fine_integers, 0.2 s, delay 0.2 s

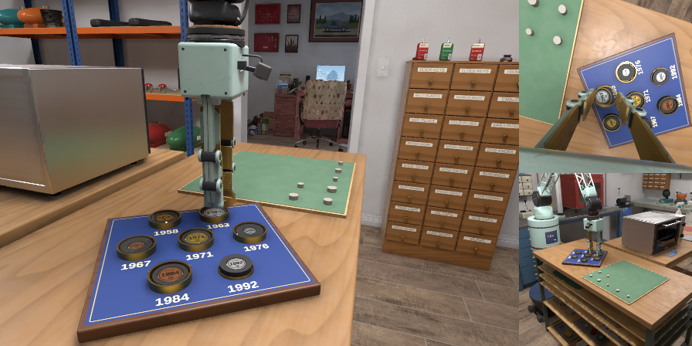R 795 -14 943, 2 1 -100, -99 -15 -2, 55. Base. Camera 291 -255 1155, 90 29 -31, 32 -95 2
79535,-1412,94338,-23625,20399,-157,5525,0,0,0

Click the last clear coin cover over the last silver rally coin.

69872,-7737,93707,-23856,20411,-3,4575,0,2,0
